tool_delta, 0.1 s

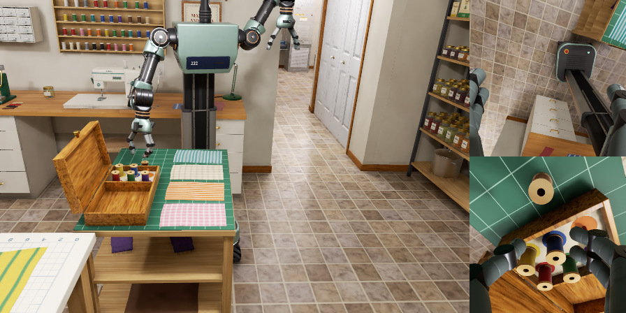R -382 617 1440, -9 97 -20, 92 0 -40, 47, tips 0 -33 146, 12 31 147, -12 32 147. L 243 211 1857, 0 100 0, -95 0 -30, 126, tips 0 75 145, 12 -74 147, -12 -74 147. Base. Camera 1582, 1 40 92, 100 -3 0

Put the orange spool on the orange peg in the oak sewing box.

R527496500496500486501t500500500i500500500m500500500 L500500500500500500500
